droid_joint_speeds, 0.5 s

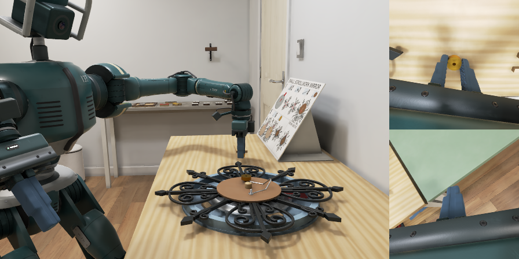R joints 109 82 -102 127 -111 64 45, 469 -325 945, 64 6 -76, 9 -100 0, 0. L joints 89 76 -93 97 -91 87 -145, 433 436 835, 0 0 -100, -25 97 0, 23. Torso joints 288. Base. Camera 851 -571 1148, -50 84 -20, 86 51 -3

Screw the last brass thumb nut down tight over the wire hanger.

[0.00, 0.00, 0.00, 0.00, 0.00, 0.00, 0.00, 1.00, 0.21, -0.43, 0.02, -0.06, 0.11, 0.20, 0.91, 1.00, -0.001, 0.000, 0.000, 0.000]
